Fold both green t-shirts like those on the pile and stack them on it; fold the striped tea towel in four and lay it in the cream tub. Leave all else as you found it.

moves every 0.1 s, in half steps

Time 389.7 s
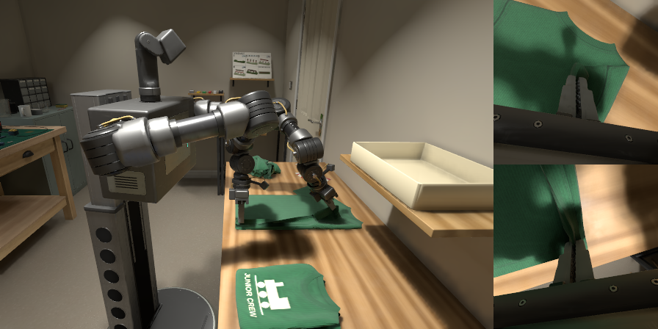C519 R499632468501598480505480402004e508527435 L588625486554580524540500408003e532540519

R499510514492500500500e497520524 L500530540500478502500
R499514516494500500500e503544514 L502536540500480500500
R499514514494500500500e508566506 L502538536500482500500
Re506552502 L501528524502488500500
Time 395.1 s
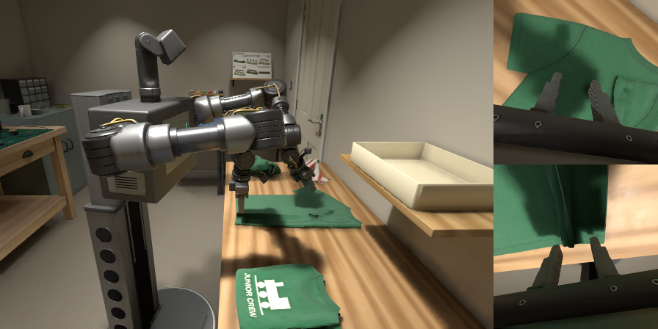C519 R498625482499599512505512401040e513534418 L572619518552581528547500412040e531524545

R503530454484500499500
R500528464488500499500
R502526468492500500500e500508500
R501524474494500500500
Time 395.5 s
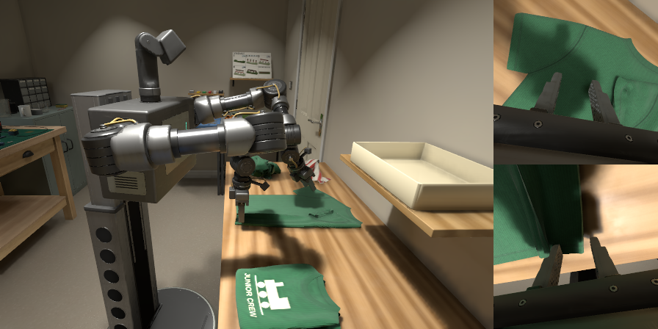C519 R499632473500600503505503400040e513536418 L572619518552581528547500412040e531524545

R501524480494500500500
hold
hold
R500500500
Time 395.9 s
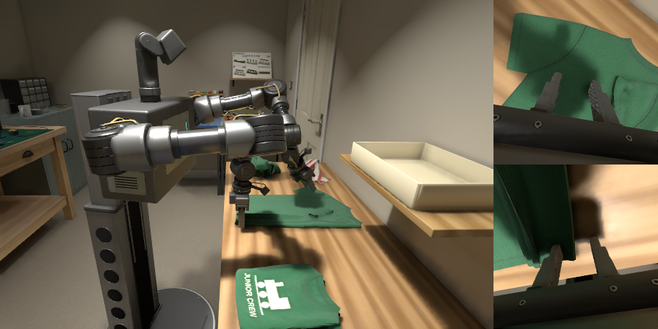C519 R499635470500600500505500400040e513538418 L572619518552581528547500412040e531524545

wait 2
R500502500
R500504500
R500504500
R500504500
